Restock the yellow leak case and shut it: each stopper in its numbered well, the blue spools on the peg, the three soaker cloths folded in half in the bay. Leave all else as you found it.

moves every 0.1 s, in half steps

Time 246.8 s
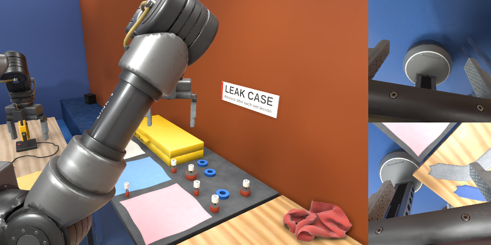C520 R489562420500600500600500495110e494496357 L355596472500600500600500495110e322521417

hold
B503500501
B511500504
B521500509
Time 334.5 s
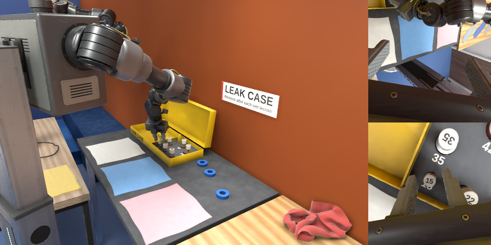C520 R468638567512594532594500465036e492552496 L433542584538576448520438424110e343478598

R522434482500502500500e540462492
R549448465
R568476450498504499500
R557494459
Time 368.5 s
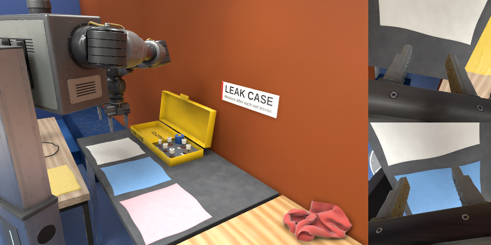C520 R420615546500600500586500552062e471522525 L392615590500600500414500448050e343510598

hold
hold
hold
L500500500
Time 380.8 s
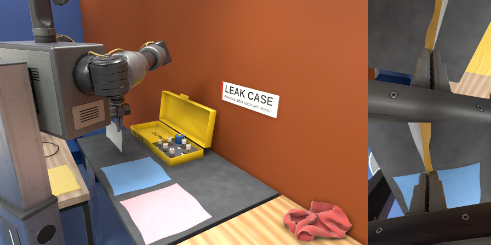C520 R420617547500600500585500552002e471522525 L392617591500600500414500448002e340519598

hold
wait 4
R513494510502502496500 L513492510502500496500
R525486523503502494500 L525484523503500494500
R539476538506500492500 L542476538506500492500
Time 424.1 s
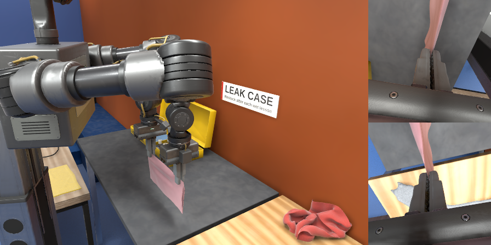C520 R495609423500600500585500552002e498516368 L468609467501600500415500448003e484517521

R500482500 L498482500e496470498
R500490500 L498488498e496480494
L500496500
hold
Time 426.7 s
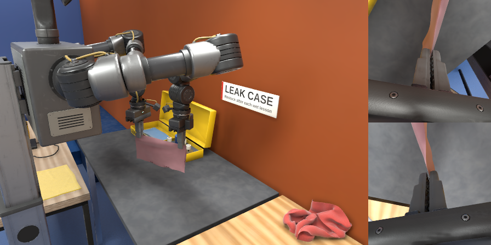C520 R495608484500600500547500588002e525514438 L450608509500600500453500412002e437512562

B500500578
R501500498 B500500573
B500500565
B500500557
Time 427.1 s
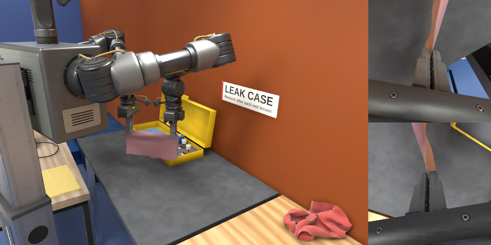C520 R488608505500600500530500595002e526514468 L438608521500600500470500405002e413512572

B500500548
L501498498 B500500536
B500500526
R501500496 B500500514
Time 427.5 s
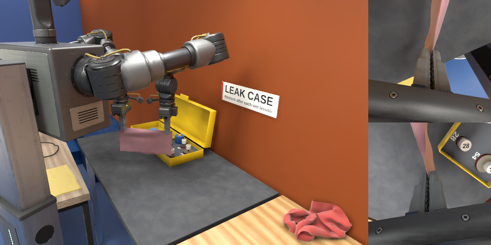C520 R480608519500600500517500599002e523514484 L429607528500600500483500401002e400512574

R501500496500502500500 L503500497
hold
hold
hold
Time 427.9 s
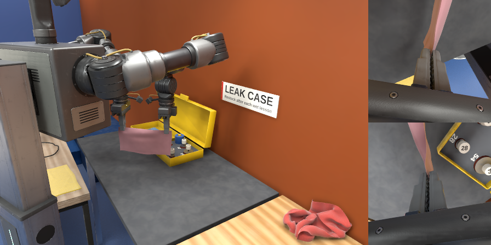C520 R480608519500600500517500599002e523514485 L429607528500600500484500401002e399512574

hold
hold
hold
hold
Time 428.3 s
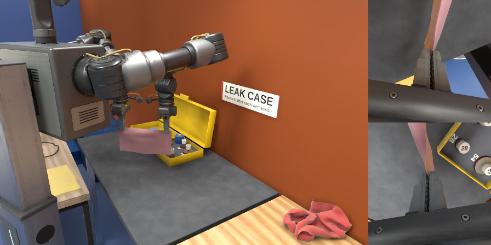C520 R480608519500600500517500598002e523514485 L429607528500600500484500401002e399512574

hold
hold
hold
hold
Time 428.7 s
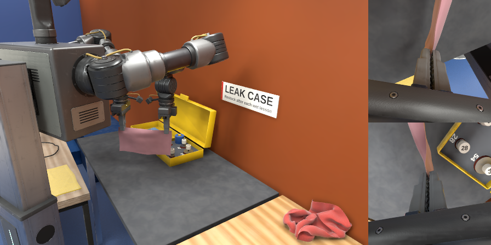C520 R480608519500600500517500598002e523514485 L429607528500600500484500401002e399512574

hold
hold
hold
R496500507500504500500 L496500516500506500500
R489500517503510500500 L491500534503510500500
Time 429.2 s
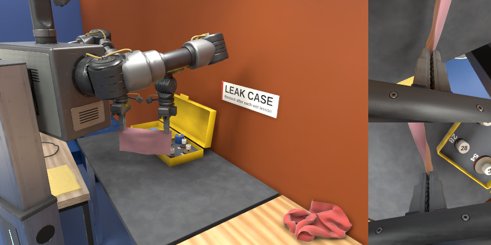C520 R479608520500600500519500598002e523514485 L428607529500600500481500402002e399512575

R480500528504516499500 L486500559504516499500
R474498537504520499500 L483498574504520499500
R472498542504522499500 L481498583504524499500
R470498544506524497500 L483500585507524499500
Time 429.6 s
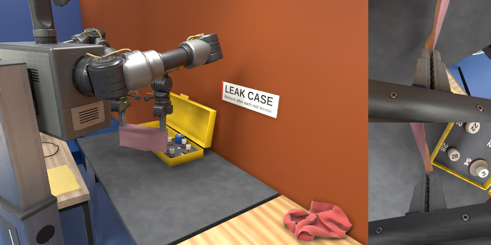C520 R475608526501600503530497595002e519514491 L426607542501600502470503405002e390511581

R470498544506524497500 L486500582507524499500
R470498541507522499500 L487498581507522499500
R469500542507522499500 L487498581506522497500
R466500542506524497500e460496540 L487498581506524497500e442490527
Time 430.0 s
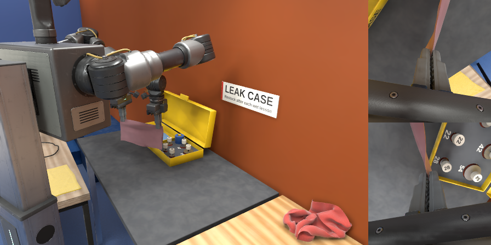C520 R469608534503600506545493589002e513515498 L423607558503600506455507411002e379511588

R465498544504524496500e452484542 L486500582506524497500e446492523
R466498545506524497500e448474541 L487498581506524497500e449496520
R466498545506524497500 L489500579506522497500e448500521
R467498544506524497500 L490498578506522494500e449500517
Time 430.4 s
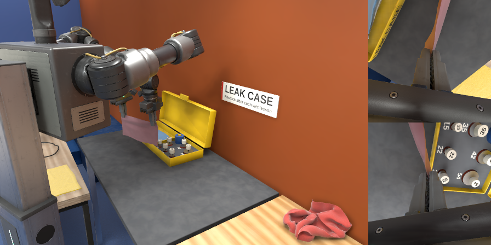C520 R462607544507599509560489579002e503512506 L420607576507599509440511421002e368510592

R465500544504522496500 L490500578506524494500e450500515
R463500545504522496500 L493498578504524496500
R463498545504522496500e438492537 L493498578506524497500
R465498547506522494500e433482532 L494498576506522494500
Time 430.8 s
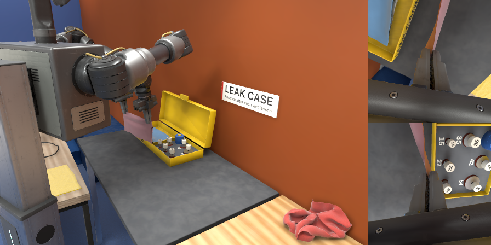C520 R454607553511599510571485568002e492512513 L419607591511599510428515432002e359510595

R477498551507520493500e436486530 L503498576507520493500
R490498555507518493500e448498524 L513500575507516493500
R507498561508514492500 L525500576508514492500
R518500564510512490500 L532500575509510489500
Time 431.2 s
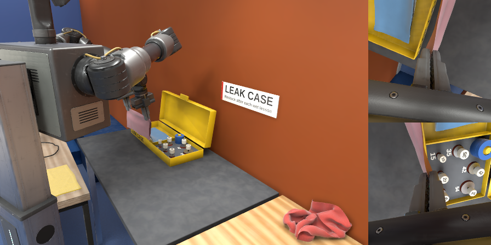C520 R453607565518598513578478559002e481511519 L422607606518598513422522441002e355512596

R524500567509510489500 L537498576510510487500
R523500568509510489500 L537498576510510487500
R523500568510508487500 L537498579510510487500e511512500
R524500567510508487500 L538500578510508487500
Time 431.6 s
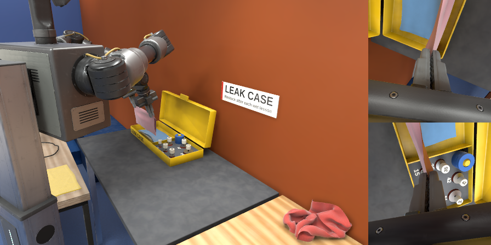C520 R458607578526595517579469552002e473513522 L429607622527595517421532448002e356515596

R531502562509508486500 L542504571509508489500
R541506558507506487500 L549508564509506489500
R552514552509504489500 L559512557509504489500
R565518548507502490500 L568518548506502489500
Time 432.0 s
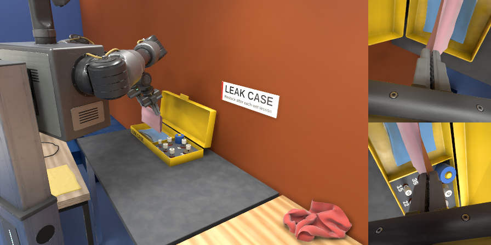C520 R466609589534592521579460547002e465518525 L439609634534592520421540453002e362520596

R572522544507500490500e496546507 L572520544507500490500
R572522541507500490500e501556504 L572522541507500490500
R565530537506500492500e499566504 L566528535506500492500
R557534531504500493500e492568503 L557534531504498493500
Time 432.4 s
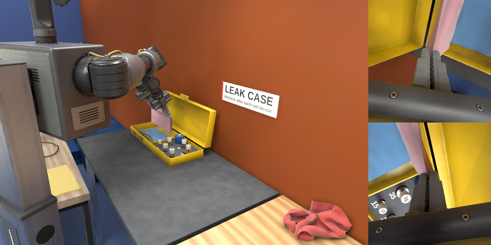C520 R479614597539589524576454546002e465529526 L452614642539589523424546454003e375529592

R542536526503498494500e484562501 L544534524504498493500
R531534517503498494500e483554500 L531532517
R520524511e482540501 L518524510503500497500
R511516506 L511516506
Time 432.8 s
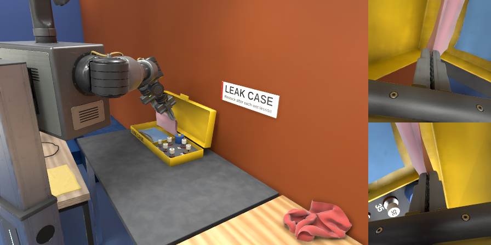C520 R485620601541588525575452546002e461539526 L458620645541588525425548455003e385538586

R504508501
hold
hold
hold
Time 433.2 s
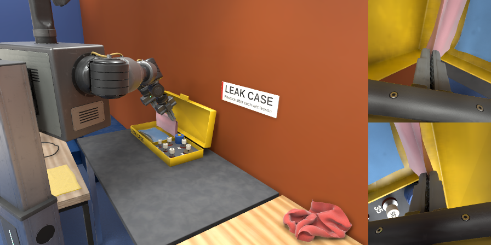C520 R485620601541588525575452546002e460541526 L458620646542587525425548455003e386539585

hold
R500500500
R501500501
hold
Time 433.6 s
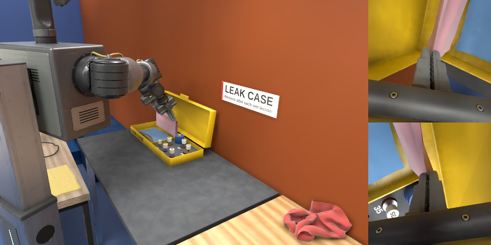C520 R485620601541588525575452546002e460541526 L458620646541587525425548455003e386539585

hold
hold
hold
L500500500
